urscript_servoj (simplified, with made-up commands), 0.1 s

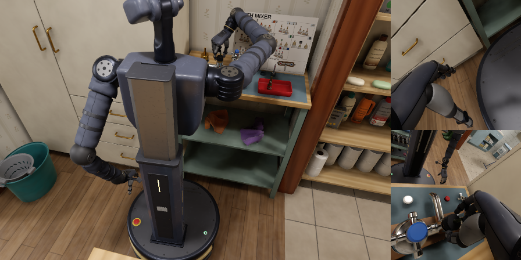R joints 93 29 -89 58 128 -101 -99, 564 -162 973, 0 0 -100, -69 72 0, 25, tips 15 19 124, 14 75 125, 7 43 70, -10 41 61, -21 40 57. L joints -46 14 -14 74 52 15 -36, 68 242 409, 0 0 -100, -100 0 0, 96, tips 15 12 123, 21 -106 124, 4 -106 125, -13 -107 122, -28 -104 102. Torso joints 628. Base. Camera -770 -228 1673, 72 10 -68, 16 -99 1
right: servoj([1.6273, 0.4981, -1.5455, 1.0202, 2.2272, -1.7700, -1.7254])
right: rq_move(188)
right: set_thumb([0.015, 0.019, 0.124])
right: set_index([0.014, 0.075, 0.125])
right: set_middle([0.007, 0.043, 0.070])
right: set_ring([-0.010, 0.041, 0.061])
right: set_little([-0.021, 0.040, 0.057])
left: servoj([-0.8007, 0.2391, -0.2380, 1.2846, 0.9120, 0.2621, -0.6290])
left: rq_move(0)
left: set_thumb([0.015, 0.012, 0.123])
left: set_index([0.021, -0.106, 0.124])
left: set_middle([0.004, -0.106, 0.125])
left: set_ring([-0.013, -0.107, 0.122])
left: set_little([-0.028, -0.104, 0.102])
set_torso([0.628])
set_base([0.000, 0.000, 0.0000])

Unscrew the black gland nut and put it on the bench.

right: servoj([1.6497, 0.5952, -1.5781, 1.1492, 2.2628, -1.5895, -1.5015])
right: rq_move(187)
right: set_thumb([0.016, 0.019, 0.124])
right: set_index([0.015, 0.075, 0.125])
right: set_middle([0.007, 0.044, 0.073])
right: set_ring([-0.010, 0.040, 0.065])
right: set_little([-0.021, 0.040, 0.058])
left: servoj([-0.8103, 0.2350, -0.2284, 1.2994, 0.9129, 0.2543, -0.6382])
set_torso([0.626])
set_base([0.000, 0.000, -0.0001])
